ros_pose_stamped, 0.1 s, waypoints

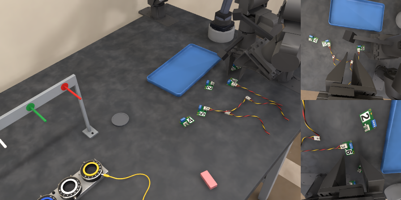R 185 200 25, 6 2 -100, 22 -98 0, 38. L 250 245 139, 5 -48 -87, -100 -7 -2, 18. Camera 871 606 652, -45 -56 -69, -74 67 -5
right_pose: {position: {x: 0.1848, y: 0.2001, z: 0.0245}, orientation: {x: -0.994, y: -0.109, z: -0.030, w: 0.004}}
right_gripper: {position: 0.0380}
left_pose: {position: {x: 0.2505, y: 0.2454, z: 0.1385}, orientation: {x: 0.705, y: -0.663, z: 0.190, w: 0.165}}
left_gripper: {position: 0.0177}

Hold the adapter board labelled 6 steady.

right_pose: {position: {x: 0.1844, y: 0.1999, z: 0.0180}, orientation: {x: -0.993, y: -0.111, z: -0.033, w: 0.003}}
left_pose: {position: {x: 0.2520, y: 0.2460, z: 0.1387}, orientation: {x: 0.703, y: -0.665, z: 0.191, w: 0.163}}
